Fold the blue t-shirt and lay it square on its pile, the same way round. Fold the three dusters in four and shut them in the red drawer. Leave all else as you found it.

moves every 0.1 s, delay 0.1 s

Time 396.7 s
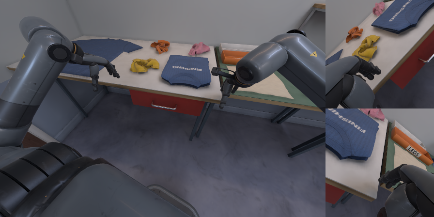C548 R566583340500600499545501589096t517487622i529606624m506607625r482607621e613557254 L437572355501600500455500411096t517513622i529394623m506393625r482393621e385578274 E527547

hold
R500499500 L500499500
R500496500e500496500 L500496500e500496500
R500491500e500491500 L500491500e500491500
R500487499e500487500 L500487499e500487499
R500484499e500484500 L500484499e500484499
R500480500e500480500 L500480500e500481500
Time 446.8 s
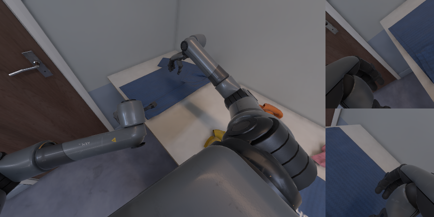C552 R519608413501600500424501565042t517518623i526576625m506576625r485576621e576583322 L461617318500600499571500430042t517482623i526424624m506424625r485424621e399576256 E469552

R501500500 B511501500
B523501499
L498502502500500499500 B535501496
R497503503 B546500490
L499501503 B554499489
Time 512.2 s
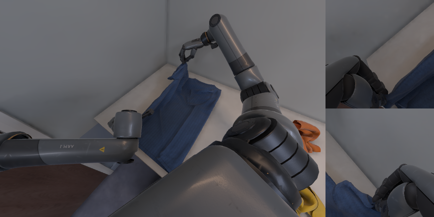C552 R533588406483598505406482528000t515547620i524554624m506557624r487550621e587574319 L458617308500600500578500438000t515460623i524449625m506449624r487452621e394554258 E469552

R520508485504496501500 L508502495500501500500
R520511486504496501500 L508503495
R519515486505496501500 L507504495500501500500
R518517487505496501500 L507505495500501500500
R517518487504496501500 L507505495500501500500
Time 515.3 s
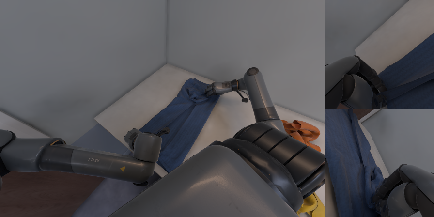C552 R574629378466587535406466494000t515548620i524554624m506557625r487550621e598599280 L472631298500600500575500434010t516465623i525440624m506437624r486438621e404563266 E469552

R507499497 Lt500507500i501494500m500497500
R506499497 Lt500501500i500499500
R506500498 L501500500
R505500498
L501500499
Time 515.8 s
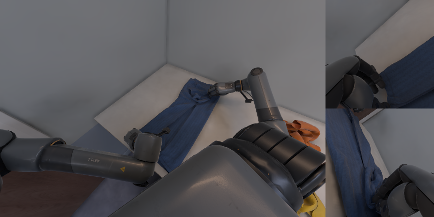C552 R577629376466587535406466494000t515548620i524554624m506557625r487550621e599598279 L472630298500600500575500434027t517475623i525432625m506432624r485431621e404563266 E469552

R502500499 L501500499500500499500
L501500499497500497500
L501500499495500495500
L502500498494500493500
L504500497494500493500
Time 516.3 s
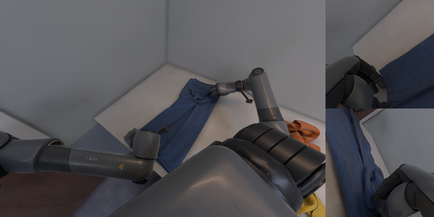C552 R578629376466587535406466494000t515548620i524554624m506557625r487550621e599598279 L473630297505600495575493434026t517475624i525432625m506432624r485431621e403564264 E469552

L506500496494500493500
L507501495494500493500e496501496
L508501493496500495500
L510500491497500497500
L513500489497500497500
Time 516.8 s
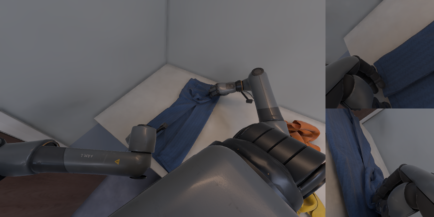C552 R578629376466587535406466494000t515548620i524554624m506557625r487550621e599598279 L478631294517597485573477436026t517475624i525432625m506432624r485431621e401566262 E469552

L515500488498500497500
L515501488498500497500
L514501489498500498500
L511500492497500498500
L509499495498500497500
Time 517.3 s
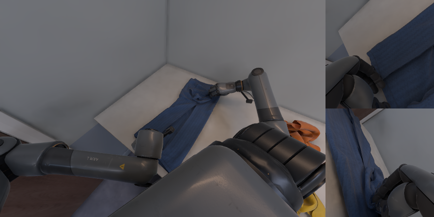C552 R578629376466587535406466494000t515548620i524554624m506557625r487550621e599598279 L485631288521596481572472437026t517475624i525432625m506432624r485431621e404569264 E469552

L506497499499500499500
L504492502501500501500
L503486504e504489507
L502481504502500502500e503481509
R500499500 L501477505e503473510
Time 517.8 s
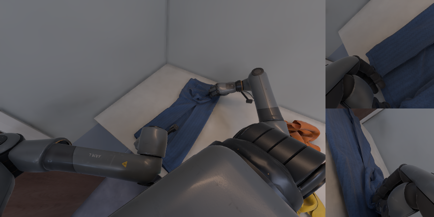C552 R578629376466587535406466494000t515548620i524554624m506557625r487550621e599598279 L488627288522596481572471437026t517475624i525432625m506432624r485431621e406569266 E469552

L501476506501501502500e502471509
L500484504e501481505
Le501492502
hold
hold
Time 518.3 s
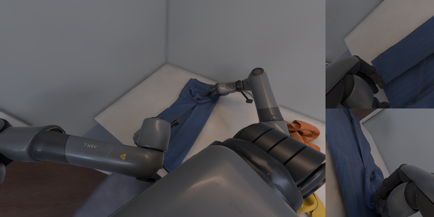C552 R578629376466587535406466494000t515548620i524554624m506557625r487550621e599598279 L488619291519597483572474436026t517475624i525432625m506432624r485431621e407558269 E469552

hold
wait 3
R488488505498502499500
R475476510495504498500
R470470512493505497500
R470471512493505497500
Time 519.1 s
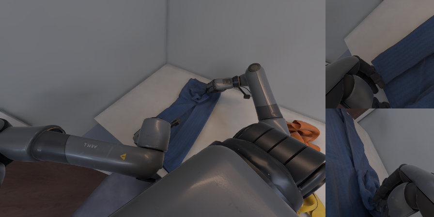C552 R571623379469590532405468500000t515548620i524554624m506557625r487550621e599597280 L488619291519597482572474436026t517475624i525432625m506432624r485431621e407558269 E469552

R471473512494505498500e504488515
R471474513494505498500
R471475513493505498500
R470475514494505498500
R471476514494506499500
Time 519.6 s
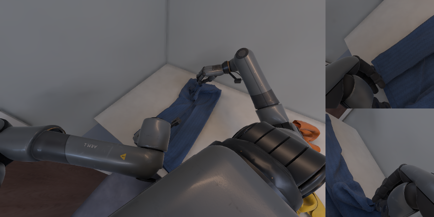C552 R556609385477595522404474512000t515548620i524554624m506557625r487550621e601591289 L488619291519597482572474436026t517475624i525432625m506432624r485431621e407558269 E469552

R471476514494506499500
R472475514494506499500
R471475515494506499500
R471477516494506499500
R472480516495507499500
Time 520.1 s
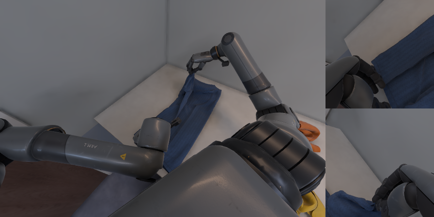C552 R540596393481597513406479526000t515548620i524554624m506557625r487550621e598583302 L488619291519597482572474436026t517475624i525432625m506432624r485431621e407558269 E469552

R472485516495507499500
R472491517495506499500
R471496518497506500500
R471501518499506501500
R471505518500506501500
